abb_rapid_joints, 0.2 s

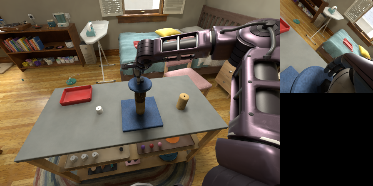R joints 121 44 -121 108 -108 61 -105, 529 -159 1060, 1 0 -100, 100 -9 1, 47, tips 16 10 105, 18 70 105, 3 70 106, -10 71 102, -23 72 92. Torso joints 667. Base. Camera 106 -28 1394, 68 -23 -70, -33 -95 -1
MoveAbsJ [120.7,43.8,-121.4,108.3,-108.3,61.2,-104.8], vmax, fine, tool0;
g_MoveTo 47.4;
Set_thumb [15.5,10.1,104.5];
Set_index [17.7,69.9,104.8];
Set_middle [3.0,70.4,105.6];
Set_ring [-10.5,70.6,102.3];
Set_little [-22.9,72.1,92.1];
Set_torso [667.0];
Set_base [0.0,0.0,0.0];

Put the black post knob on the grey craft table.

MoveAbsJ [121.3,45.7,-121.7,110.0,-108.3,61.5,-105.3], vmax, fine, tool0;
g_MoveTo 48.9;
Set_thumb [13.0,8.3,104.5];
Set_index [17.7,70.5,105.2];
Set_middle [3.1,70.3,105.6];
Set_ring [-10.5,70.7,102.3];
Set_little [-22.8,72.1,92.1];
Set_base [0.3,-0.2,0.0];
